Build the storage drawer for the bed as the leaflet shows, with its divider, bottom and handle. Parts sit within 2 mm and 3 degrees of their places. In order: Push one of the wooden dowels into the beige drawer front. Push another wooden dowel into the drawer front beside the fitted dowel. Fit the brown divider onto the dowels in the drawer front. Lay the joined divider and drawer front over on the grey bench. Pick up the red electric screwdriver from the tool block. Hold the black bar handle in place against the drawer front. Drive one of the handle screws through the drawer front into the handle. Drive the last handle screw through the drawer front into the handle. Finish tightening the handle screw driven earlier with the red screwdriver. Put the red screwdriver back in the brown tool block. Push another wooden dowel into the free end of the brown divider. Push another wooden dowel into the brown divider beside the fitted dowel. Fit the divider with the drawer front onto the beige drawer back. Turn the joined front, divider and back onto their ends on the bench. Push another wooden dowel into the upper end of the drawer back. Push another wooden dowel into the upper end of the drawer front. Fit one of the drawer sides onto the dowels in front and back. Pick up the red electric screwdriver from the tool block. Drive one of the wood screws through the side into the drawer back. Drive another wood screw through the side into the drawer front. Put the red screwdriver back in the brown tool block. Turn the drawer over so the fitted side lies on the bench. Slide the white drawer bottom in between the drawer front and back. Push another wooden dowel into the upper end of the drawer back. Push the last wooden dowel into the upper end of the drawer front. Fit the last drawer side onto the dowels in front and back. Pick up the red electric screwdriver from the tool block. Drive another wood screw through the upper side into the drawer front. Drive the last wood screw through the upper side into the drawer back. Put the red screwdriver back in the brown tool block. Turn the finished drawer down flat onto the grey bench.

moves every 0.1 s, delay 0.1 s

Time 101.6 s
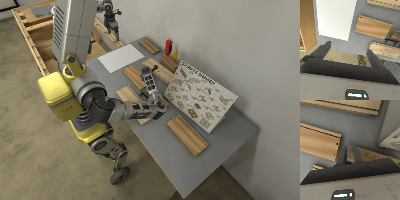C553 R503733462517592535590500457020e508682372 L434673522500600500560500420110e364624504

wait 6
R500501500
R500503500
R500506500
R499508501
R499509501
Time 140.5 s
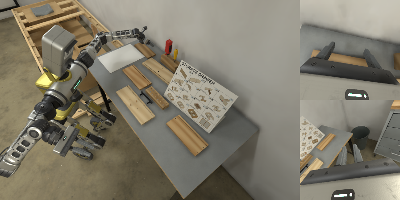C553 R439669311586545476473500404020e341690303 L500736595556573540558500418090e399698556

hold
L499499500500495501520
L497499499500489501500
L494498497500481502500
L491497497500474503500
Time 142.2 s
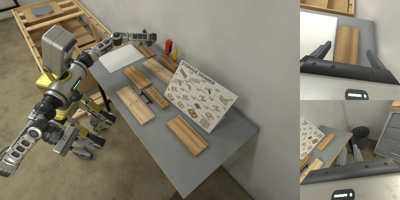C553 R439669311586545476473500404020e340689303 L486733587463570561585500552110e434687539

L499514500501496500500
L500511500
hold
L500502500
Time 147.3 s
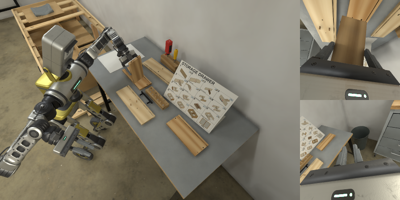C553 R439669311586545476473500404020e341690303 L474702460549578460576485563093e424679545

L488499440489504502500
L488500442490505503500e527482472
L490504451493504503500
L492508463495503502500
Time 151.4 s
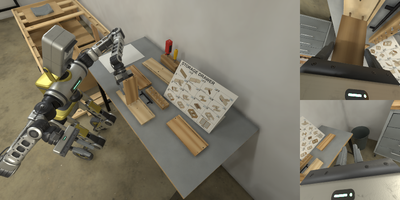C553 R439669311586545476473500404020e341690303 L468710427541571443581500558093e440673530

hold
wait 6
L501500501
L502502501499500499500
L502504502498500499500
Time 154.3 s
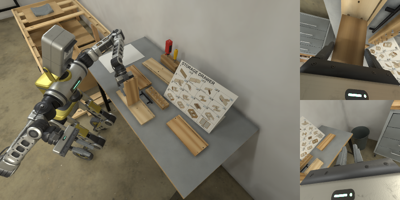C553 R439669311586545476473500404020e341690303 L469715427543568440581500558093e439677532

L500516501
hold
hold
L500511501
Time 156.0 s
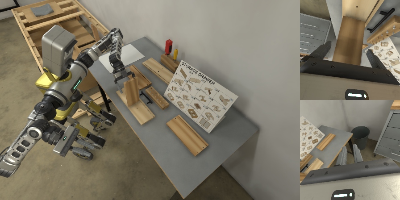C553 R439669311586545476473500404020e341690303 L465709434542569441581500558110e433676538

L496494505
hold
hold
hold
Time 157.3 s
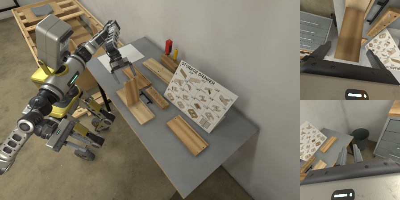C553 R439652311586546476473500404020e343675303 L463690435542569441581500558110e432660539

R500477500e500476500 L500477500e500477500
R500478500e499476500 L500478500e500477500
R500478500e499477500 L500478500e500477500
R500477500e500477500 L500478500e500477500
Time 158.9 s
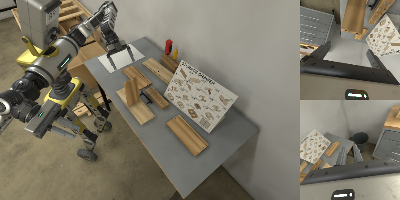C553 R439625311586546476473500404020e340645303 L463662435542569441581500558110e432631539

hold
L498497496497503503460
L494493491493506506460
L490488484488510511460
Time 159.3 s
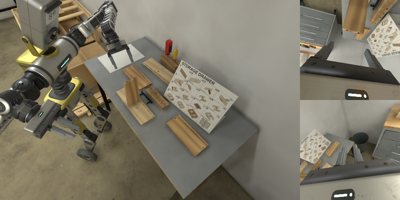C553 R439625311586545476473500404020e340645303 L462661434536568436584507555070e432632539

L487481478482514514460
L487474476476514516460
L490469477473512517471
L495465479471508517500
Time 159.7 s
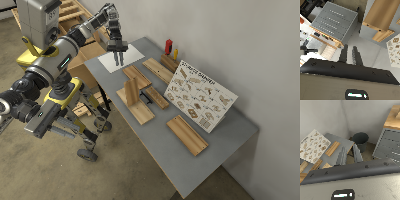C553 R439625311586545476473500404020e340645303 L457651424508549413587540530000e432637540

L500463481470504516500
L506462485470499516500
L512462489470495516500
L519465492471490516500
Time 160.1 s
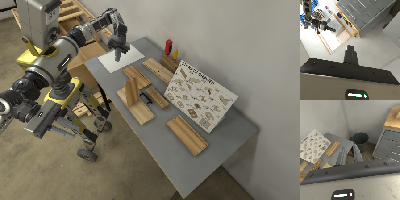C553 R439625311586545476473500404020e340645303 L459635417502508400574567506000e435645539

L525469495474487517500
L529475499477483518500
L533481502480480520500
L535488504484478521500e508493493
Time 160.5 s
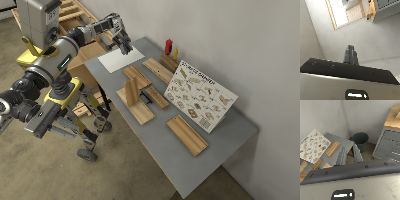C553 R439625311586545476473500404020e340645303 L472624417528478407554584496000e437650536

Re499499500 L536495506488477522500e509487491
R500500500 L536506507493477524500e509482490
L534513508497478526500
L531521509501479527500
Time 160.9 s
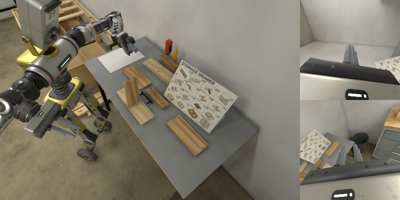C553 R439625311586546476473500404020e340645303 L485624419559480422527596497000e440645533

L525527508505481528500
L519532507509485530500
L512535506511488531500
L505538505512492531500
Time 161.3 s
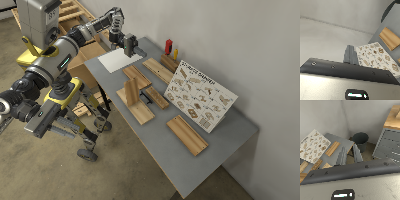C553 R439625311586545476473500404020e340645303 L495638423578522442480597509000e445634526

L499539503513496532500
L492537502514500532500
L486534501514504531500e504487486
L481532500514508531500
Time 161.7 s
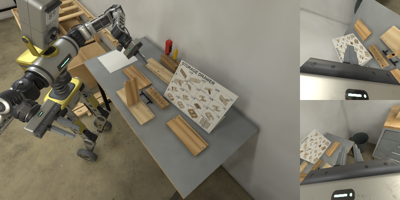C553 R439625311586545476473500404020e341645303 L493654424559565452439575527000e447628520

L477528500513511531500
L474524500511514530500
L472520500509517529500
L471516500507519528500
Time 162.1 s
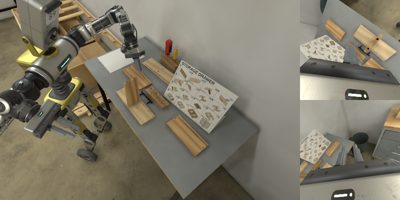C553 R439625311586545476473500404020e341646303 L484663424521588457423542547000e449628515

L471512501505521527500
L473509502503521525500
L476508502502520523500e509509481
L483511502501516517500e507509485
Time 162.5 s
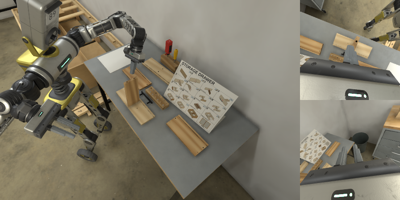C553 R439624311586545476473500404020e341645303 L471668425469589465433506574000e455634506

L489514502500510510500
L495514502500505504500
L498511501500501501500
L500506500
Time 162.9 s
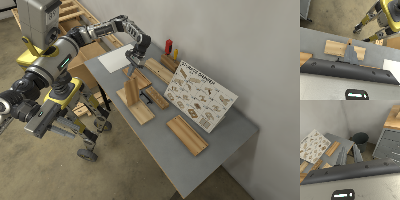C553 R439625311586545476473500404020e340645303 L468674425458585469441500581000e456638504

hold
L500500500500500500500
L500500500
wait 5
L500503500
L500508499
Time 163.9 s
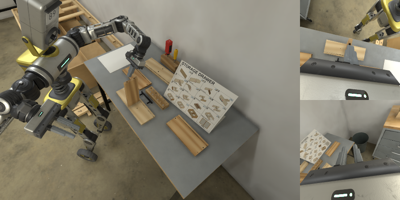C553 R439625311586545476473500404020e341645303 L468675425458585469440500580000e456638504

L500514499
L500517500500501500500
L500517500
L500515500
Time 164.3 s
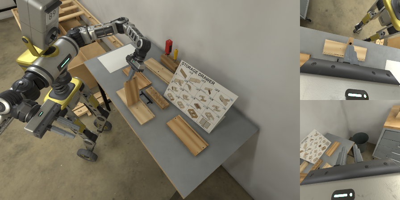C553 R439625311586545476473500404020e341645303 L468681425458585469441500581000e456642504

L500513500
L500515500
L500519500
L500522501
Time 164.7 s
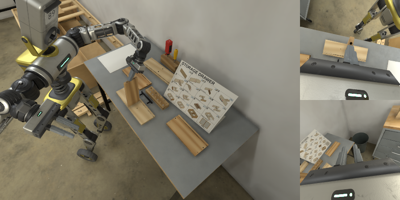C553 R439624312586545476473500404020e340645303 L468683425458585468441502581000e456643505

L500522501
L500522501e500503500
Le500502500
hold
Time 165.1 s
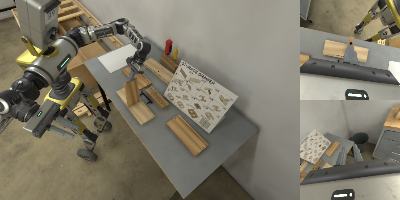C553 R439625312586545476473500404020e341645303 L468684425458585467441502581000e456642505

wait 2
L500517501
L500514501
L500508500
L500501500
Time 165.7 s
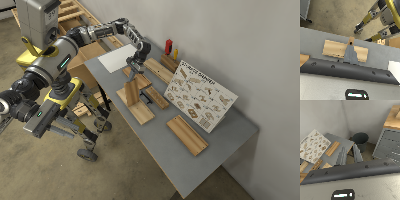C553 R439625311586545476473500404020e341645303 L468684425458585468441501581000e456642505

L500498500
L500495500501500500540
hold
hold
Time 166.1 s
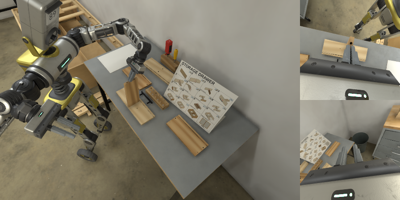C553 R440625311586545476473500404020e341646303 L468683425457585469441500581018e456642504

hold
L500501500
L499505500
L498512499
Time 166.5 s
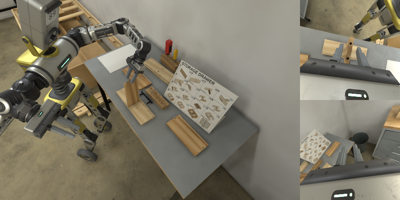C553 R439624311586545476473500404020e341645303 L468683425458585470441500581040e456642504

L498522498
L497528498
L497524498
L498517499500500500460
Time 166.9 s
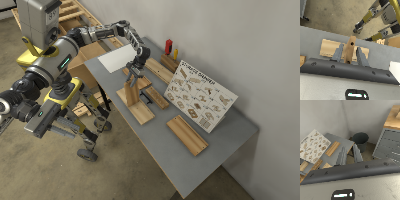C553 R439625311586545476473500404020e341645303 L467692424457585470441499581040e457646504

hold
L500503500
hold
L500500500
L500497500
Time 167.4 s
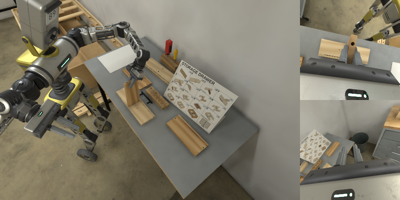C553 R439624311586545476473500404020e341645303 L467695424457585469441500581015e457648505

L500492500500500499500e500493500
L500481498500502499500e500488498
L500472496499505497500e501484494
L501467493498510494500
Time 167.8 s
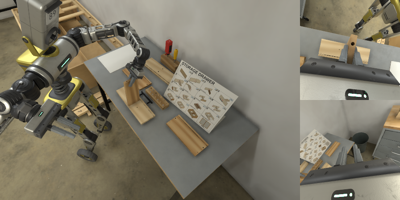C553 R439625311586546476473500404020e341645303 L466689423458586471444501583015e457644503

L502466490498516491500
L501469487498521490500
L500475485498523490500
L500480484498524490500
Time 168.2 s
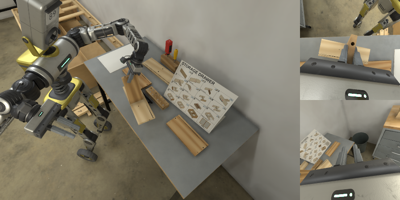C553 R439625311586545476473500404020e341645303 L467676418463591480471508595015e458637494

L501484484498524490500e500487474
L501489485498524491500e499488476
L501493485499524491500e499491474
L501498485500525491500e498494474
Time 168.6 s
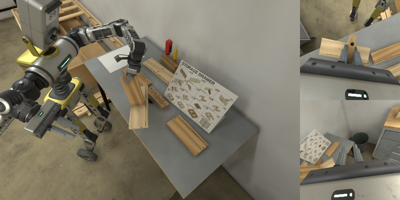C553 R440624311586545476473500404020e341645303 L467672412468594490503512599015e458634485

L501501485500525492500e498496474
L501506485501525493500e497499475
L501510485501525494500e497501474
L501516485501526495500e497504474
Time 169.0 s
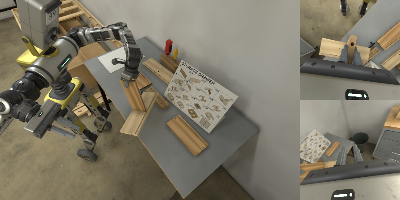C553 R439625311586546476473500404020e341645303 L468675405477597504545507589015e457633471

L501519485502526495500e496506475
L501524486503525496500e495509475
L501527486502523497500e495510478
L501528489501518497500e497512485
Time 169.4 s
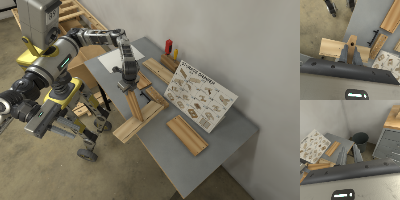C553 R439625311586546476473500404020e341645303 L468686399485598515575501566015e455637460

L500526495500512497500e500512495
L496521504496506496500e506508514
L491515512492502494500e510503534
Re500500500 L486512521488500491500e512502550
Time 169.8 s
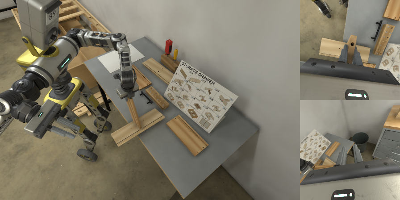C553 R439625311586546476473500404020e341645303 L467694399491599514582499557015e456640460

L483516526485500490500e510504559
L481521529483499489500
L479526531483499488500
L478531531482500487500
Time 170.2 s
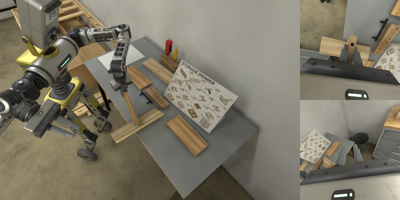C553 R439624312586545476473500404020e341646303 L459699410508599489582499557015e459641484

L480535530483500488500
L481535527485499489500
L483534525486499490500
L486533521486500490500
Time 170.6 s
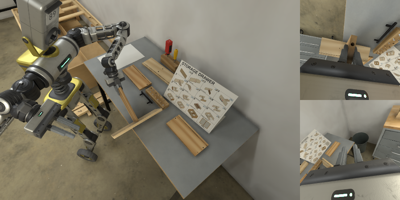C553 R439624311586545476473500404020e341646303 L450713423529587460582499557015e453654514

L488531518487500491500
L489529515488500492500
L491528513489500492500
L493527511489500492500
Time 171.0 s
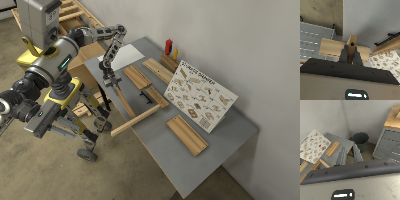C553 R439625311586545476473500404020e341646303 L446725429540571443582500557015e442668528

L494527509489500492500
L496526508490500493500
L496525506491500493500
L497519505493500495500
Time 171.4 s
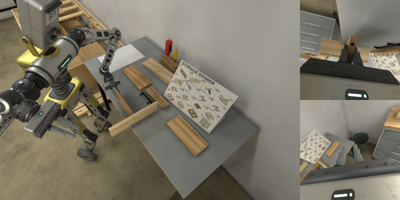C553 R439624311586545476473500404020e341646303 L444737432548554431582500557015e430678535

L498512503496500497500
L500506502499500499500
hold
hold
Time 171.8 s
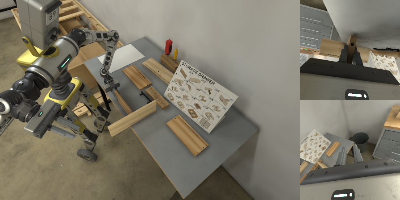C553 R439625311586545476473500404020e341646303 L443740433550549429582500557015e428680536

hold
L500501500
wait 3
L500502500501500501525
hold
hold
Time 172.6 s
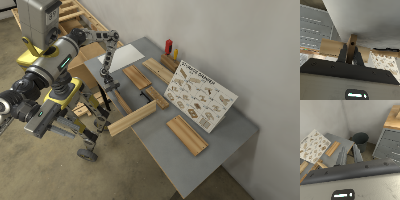C553 R439625311586545476473500404020e341646303 L443740433549550429582500557040e428680536

L501500500501500500500
L500499500
L498496503
L495493507
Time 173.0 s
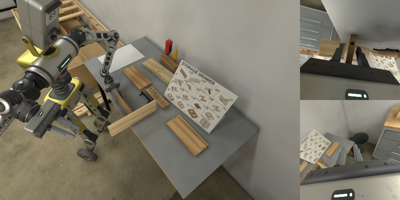C553 R439625311586545476473500404020e341646303 L443740433549551429582500557040e428680536

L490487514
L486480521
L492474526500502498500
L501469528500505496535
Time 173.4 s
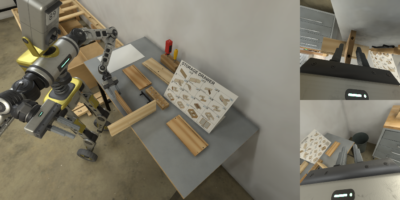C553 R439625311586545476473500404020e341646303 L439733440549551429582500557040e422671544

L516466529499505495500
L528465531499504496500
L536466533
L539468535500501499500
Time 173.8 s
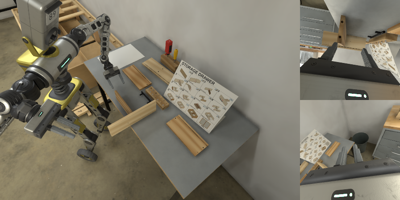C553 R439625311586545476473500404020e341646303 L447719453548547426586495551075e407652554

L535473531
L528480525
L524485521
L523486520500503497500
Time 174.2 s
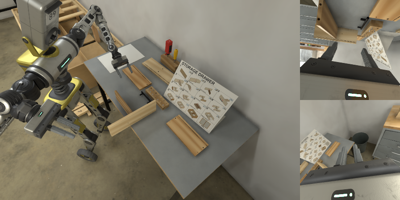C553 R439625311586545476473500404020e341646303 L461708466547547426586494551075e396647557

L523486519501507494500
L523486518502510490500
L522488518503516486500
L521488519505521482500
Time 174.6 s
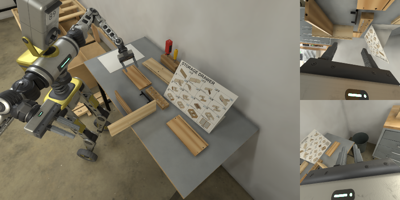C553 R439625311586545476473500404020e341646303 L470703474543544421590484541075e393653557

L522489520508523479500
L523491522512524479500
L524494523516524479500
L525496524518522480500
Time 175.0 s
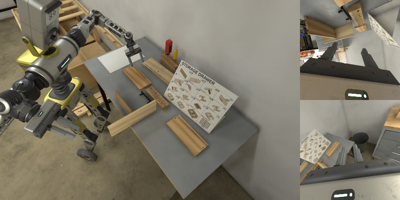C553 R439625311586545476473500404020e341646303 L480699483528545415589454505075e402653556

L525498525521520481500
L526499526524517481500
L527502527526515482500
L528503528527512483500
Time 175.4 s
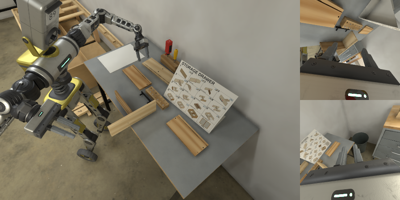C553 R439625311586545476473500404020e341646303 L489698493520562424571438468075e410650554

L529504528529509484500
L529504529531506485500
L529505530532503485500
L529505530532500485500e510492494
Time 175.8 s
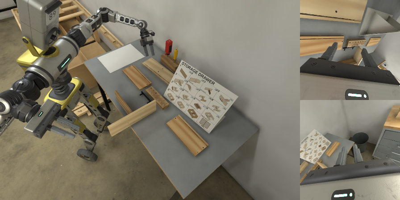C553 R439625311586545476473500404020e341646303 L503700507530585457548448430075e418646550

L529506530532496486500e511492494
L529505531531493487500e514493492
L528507531531490488500e518494489
L527507530530488488500e522497486
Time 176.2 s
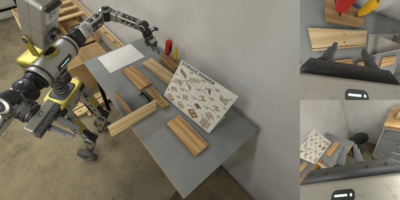C553 R439625311586545476473500404020e341645303 L515702520548588500545475414075e424643547

L526509528526488489500
L524513526521489491500
L522516521513492494500
L517518516507495497500
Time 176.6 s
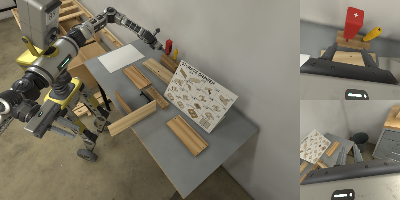C553 R439625311586545476473500404020e341645303 L526706531557573538557498418075e434643539

L511514511
L506509506
L503504502
hold
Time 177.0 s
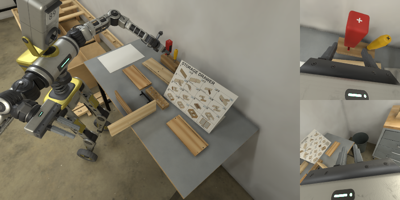C553 R439625311586545476473500404020e341645303 L531711535557571542560500420075e438645536

hold
hold
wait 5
L501503501500500499500
L504506503
